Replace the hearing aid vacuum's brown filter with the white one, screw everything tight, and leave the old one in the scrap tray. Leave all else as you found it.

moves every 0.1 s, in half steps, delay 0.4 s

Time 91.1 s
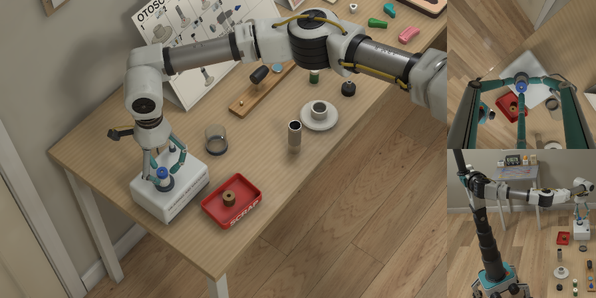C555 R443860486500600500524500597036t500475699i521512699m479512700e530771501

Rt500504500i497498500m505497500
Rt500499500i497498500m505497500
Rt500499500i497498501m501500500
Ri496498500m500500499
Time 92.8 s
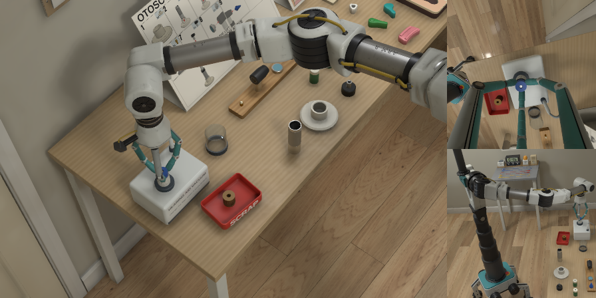C555 R443860486500600499499501600020t500482699i514507699m487509700e530771501

R505496497500652500500m520486491
R505496497500652500500
R505496497500652500500
R504498495500650500500
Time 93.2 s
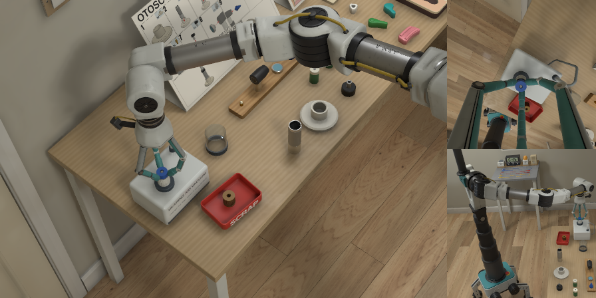C555 R444860486500600500573500568020t500482699i514507699m487508700e531771502

R504498495500650500500
R504498495500650500500
R504496495500636500500
R502496496500612500500
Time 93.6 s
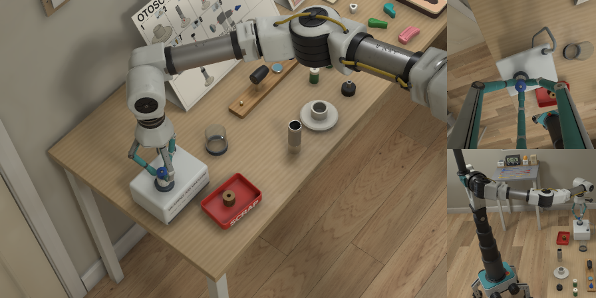C555 R444860486500600500600500490019t500482699i513507699m486508700e531771502

R502496496500588500500
R502496496499574498500i481491492m522486490
R502496496499568498500
R502496496500566500500
